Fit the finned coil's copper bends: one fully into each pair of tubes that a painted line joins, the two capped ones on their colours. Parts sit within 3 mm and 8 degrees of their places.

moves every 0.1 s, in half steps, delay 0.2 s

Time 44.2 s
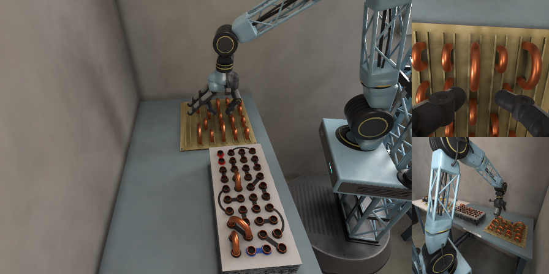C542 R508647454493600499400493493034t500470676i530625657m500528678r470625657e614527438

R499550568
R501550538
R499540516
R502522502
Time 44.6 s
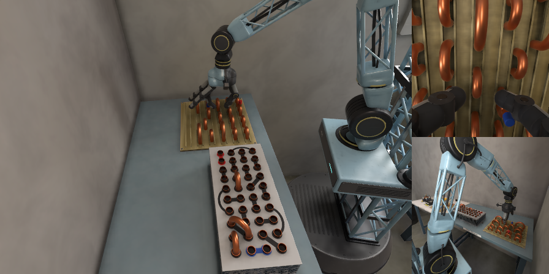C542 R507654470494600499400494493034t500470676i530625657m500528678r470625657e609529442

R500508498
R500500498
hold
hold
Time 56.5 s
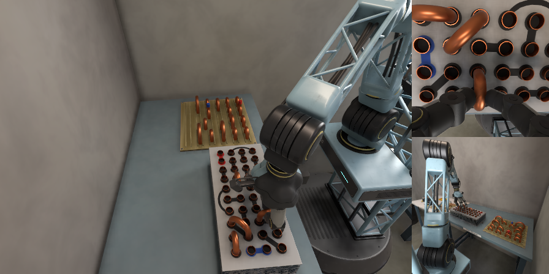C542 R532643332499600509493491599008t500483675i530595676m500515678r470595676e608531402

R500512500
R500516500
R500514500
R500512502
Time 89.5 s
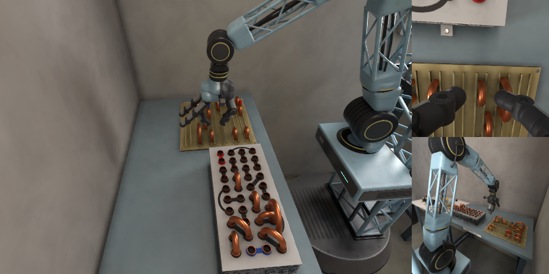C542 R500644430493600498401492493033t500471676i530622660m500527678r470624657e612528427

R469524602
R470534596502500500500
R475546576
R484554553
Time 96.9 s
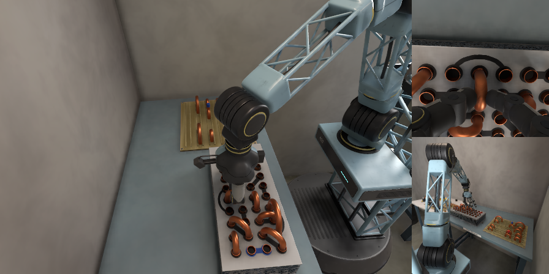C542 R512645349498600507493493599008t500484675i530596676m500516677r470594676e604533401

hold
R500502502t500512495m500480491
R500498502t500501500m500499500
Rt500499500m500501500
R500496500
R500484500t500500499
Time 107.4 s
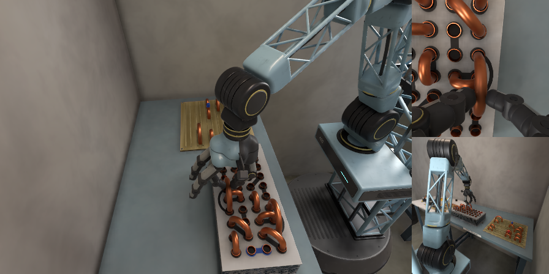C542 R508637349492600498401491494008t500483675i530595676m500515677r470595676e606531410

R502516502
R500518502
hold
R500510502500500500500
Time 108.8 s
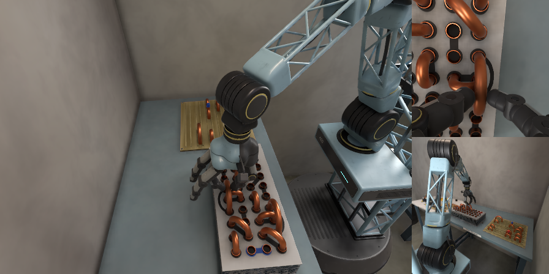C542 R508638349491600498401491494012t500482675i530594676m500517678r470594676e606531410

R500482586t500490500i500517491m500510500r500516491
R499498602i500516490m500508500r500521488
R499508610i500516489r500514491
R499510612i500513490r500511492
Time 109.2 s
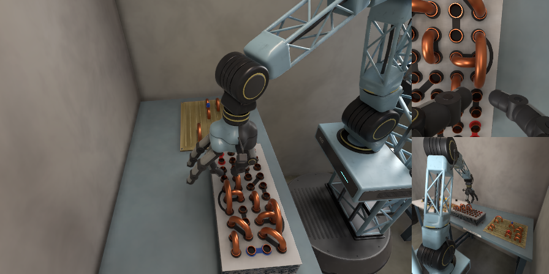C542 R508632359491600498401491494022t500477675i530605671m500522678r470604671e611529414

R500512614i500510493m500501500r500508494
R501514612i500506495
R499512612502500498500
R499512612r500502499
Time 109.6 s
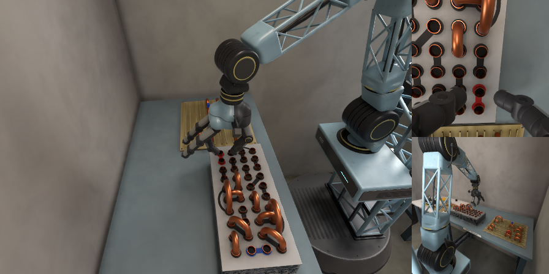C542 R507634382491600498401491494032t500471675i530621660m500527678r470620661e617527420

R501514612
R501512612
R499512612
R499512612
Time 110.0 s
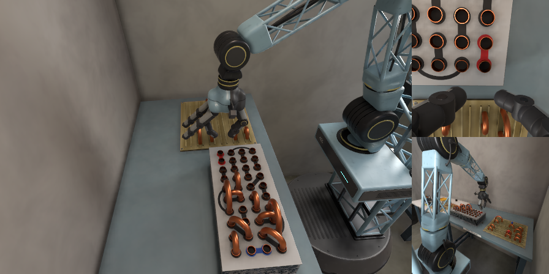C542 R507637408492600498401492494033t500471675i530625657m500527678r470624657e620526425

R499512612
R501512610
R499514610
R499512612
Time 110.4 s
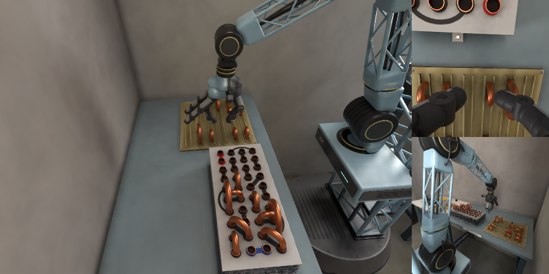C542 R507639428492600498401492494033t500471675i530625657m500527678r470624658e619526427

R499512612502500498500
R501512612
R499514610
R501512612
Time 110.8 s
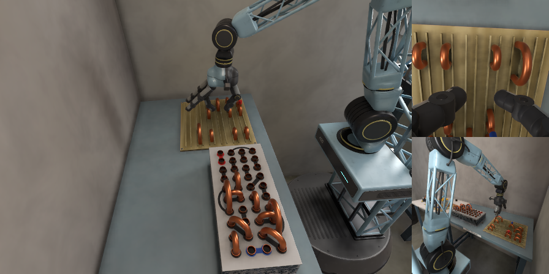C542 R507642451492600499400492494033t500471675i530625657m500527678r470624658e616527431

R499514612
R499514612
R499520610
R499528604
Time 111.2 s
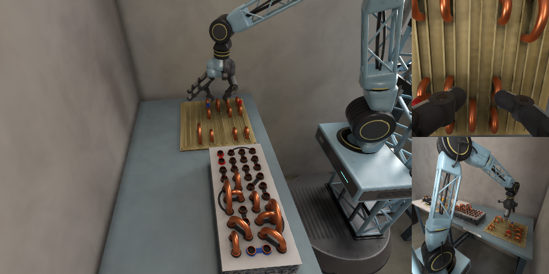C542 R506645474493600499400493494033t500471675i530625657m500527678r470624658e610529436

R501542582
R500552558
R500546528
R501534510
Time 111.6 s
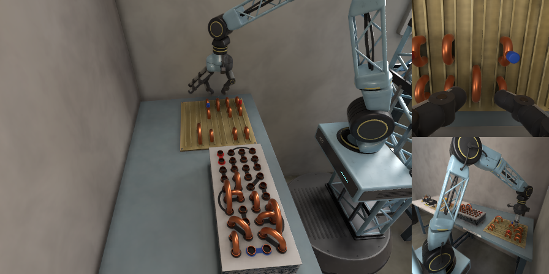C542 R506650494493600499400493494033t500471675i530625657m500527678r470624658e602532444

hold
R500506498
R498500498500498500500
hold
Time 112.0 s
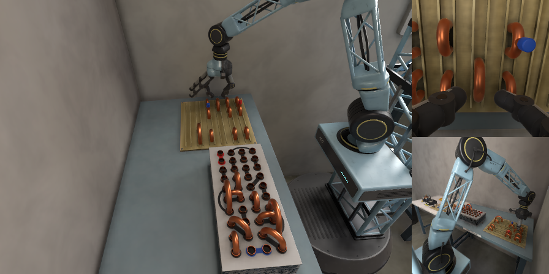C542 R506658498493600499400493494033t500471675i530625657m500527678r470624658e598534446

R500498500500500500500
R500502500t500501500m500499500
R500514500t500504500m500496500
R500528500
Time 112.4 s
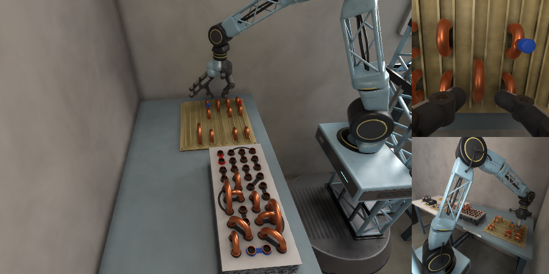C542 R506658498493600499400493493032t500471675i530625657m500527678r470624658e598534446

R500530500t500504500m500496500
R500524500t500504500m500496500
R500512500t500504500m500496500
Rt500504500m500496500
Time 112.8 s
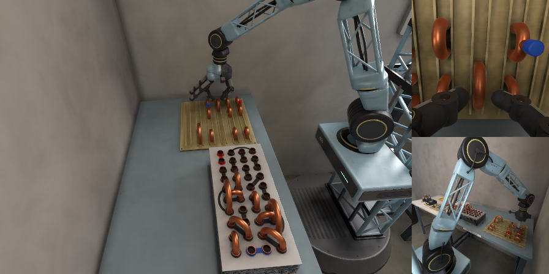C542 R506663498493600499400493493025t500475675i530625657m500523678r470624658e596535447

Rt500504500m500496500
Rt500504500m500496500
Rt500504500m500496500
Rt500504500m500496500
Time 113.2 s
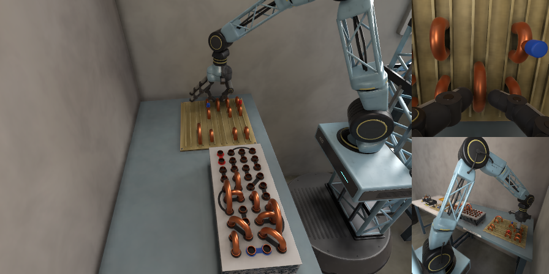C542 R506664498493600499400493493015t500480675i530625657m500518678r470624658e596535447

Rt500499500m500499500
Rt500504499i500497502m500492497r500499500
Rt500509496i500493506m500484493r500496504
Rt500513495i500493506m500480491r500492507
R500498500i500492506m500482492r500492506
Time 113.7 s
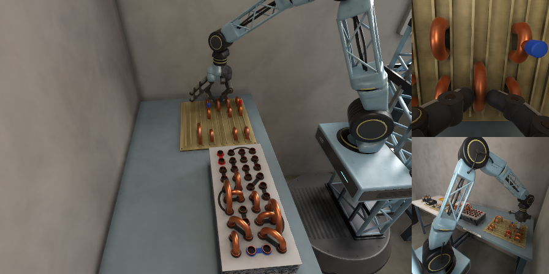C542 R506664498493600499400493493013t500481676i530624658m500516678r470623658e596535447

R500486500t500513495i500492506m500482492r500492506
R500470498i500492506r500493505
R503444482i500492505r500492505
R507426462500502500500i500492505
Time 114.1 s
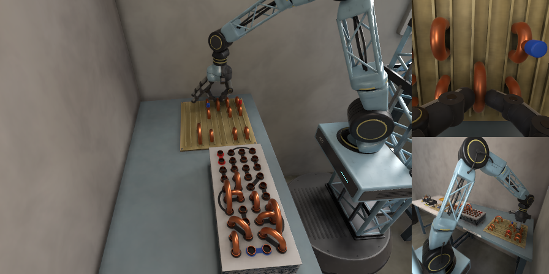C542 R506663498493600499400493493009t500482675i530615665m500515677r470613666e596535447

R512428435500506500500i500492505r500494503
R516446411500508500500i500492505r500494503
R519466395500512498500i500492504r500494503
R519476391500516498500r500493503
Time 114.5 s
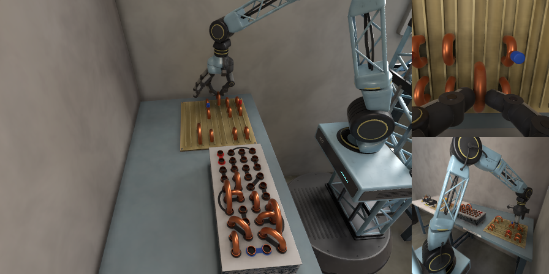C542 R507650491493600500400493495009t500482675i530606671m500515677r470605671e604531442

R519482391498520498500
R519484391498522500500i500496502r500495502
R519484389500522500500
R519484389500522500500
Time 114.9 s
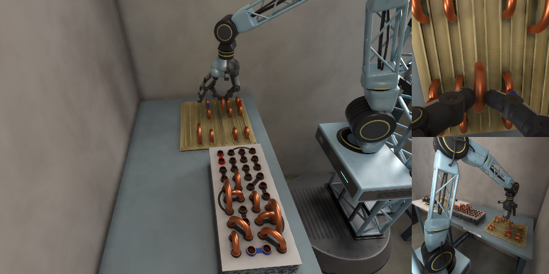C542 R512644467493600501401493508009t500482675i530598675m500515677r470597675e618526433

R519482389498522500500
R519482391498524500500
R519482391498524500500
R519484389498522498500
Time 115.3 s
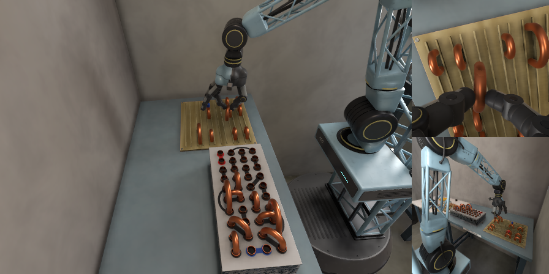C542 R516641444493600502403492524009t500482675i530594677m500515677r470595676e627525428

R519484391498522498500
R517482389498524500500
R519482389498524500500
R519482389500522500500
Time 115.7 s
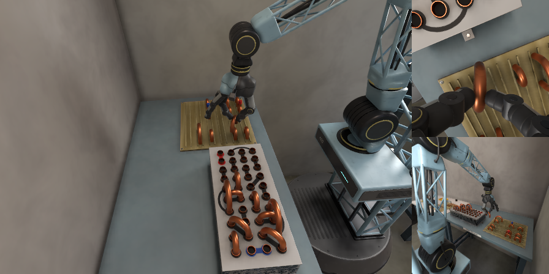C542 R520637421494600503408493539009t500482675i530594677m500515677r470595676e632524426

R519484391500522500500
R519482391498522500500
R519484391498520500500
R517486391498518500500
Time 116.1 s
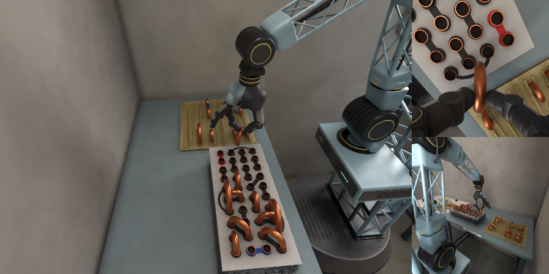C542 R523634402493600504415492552009t500482675i530594677m500515677r470595676e633524424

R519490389498514500500
R519498393498510498500
R516518413498506498500
R510536437498504500500
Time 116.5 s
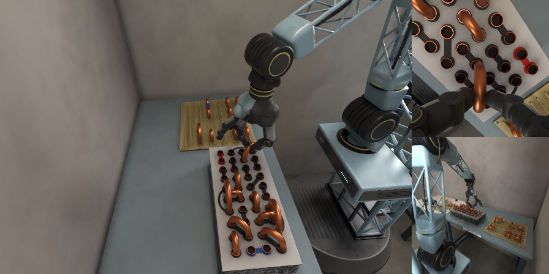C542 R528631376494600504423493564009t500482675i530594677m500515677r470595676e630524421

R506540466
R503530488
R500516500
R500504502500500500500
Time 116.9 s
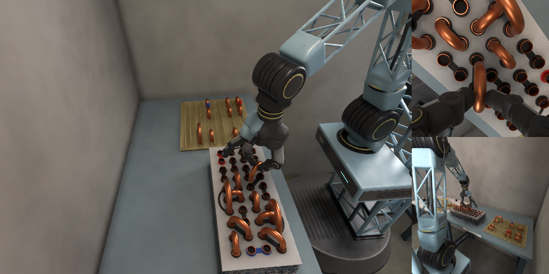C542 R530637365494600504425493566009t500482675i530594677m500515677r470595676e626525418

hold
hold
R500500500t500515493i500501499m500478490
R500504500t500523489i500502499m500467483r500501500
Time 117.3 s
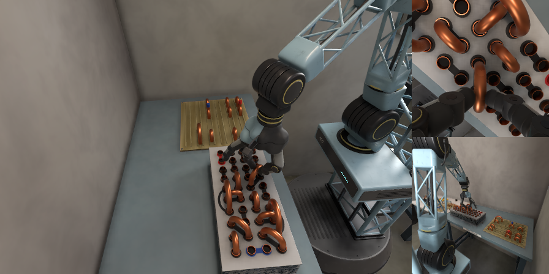C542 R530639365494600504425493566009t500482675i530594677m500515677r470595676e625525418

R500508498t500525488i500501499m500465481
R500510498m500464480r500499500
R502510498
R502512500i500499500
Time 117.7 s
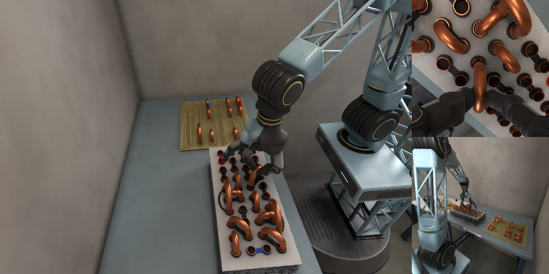C542 R530640365494600504425493566008t500483675i530595676m500515677r470596676e625525418

R500512500
R500512502
R500512500
R500514500
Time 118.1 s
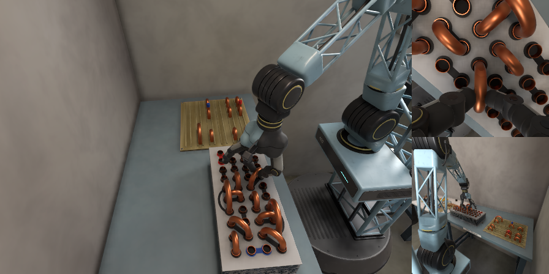C542 R530642365494600504425493566008t500483675i530594676m500515677r470594676e624525418

R500514500
hold
R500508500
hold
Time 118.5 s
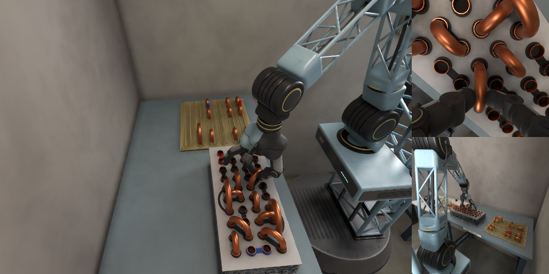C542 R530643365494600504425493566008t500483675i530594676m500515677r470594676e623525417

hold
R500504500t500512495m500481492
R500500500t500499500m500499500
R500500500m500501500
R500498500
R500486500t500499500
R500472506i500502499m500501500r500502499
R502466530500498500500t500495500i500504498m500505500r500504498
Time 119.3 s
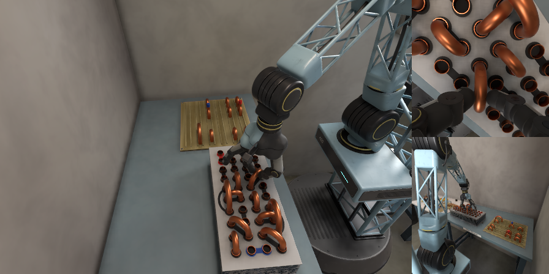C542 R530642364494600504425493566012t500481675i530594676m500517678r470594676e624525417

R504472558500494500500t500491500i500517491m500509500r500514493
R506488587500486500500t500491500i500520489m500509500r500522488
R507506603502478502500t500493501i500517490r500520488
R507518611502470502500i500515489r500515490
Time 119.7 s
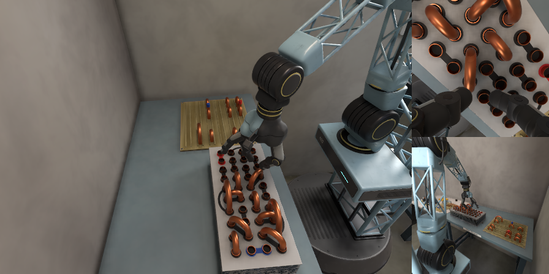C542 R531637375494600504422493562026t500475675i530607669m500524677r470607670e631524421

R507518609502466502500i500511492r500509492
R507518609502462502500i500509493r500507494
R507520609504462502500t500499500
R507520609504462504500
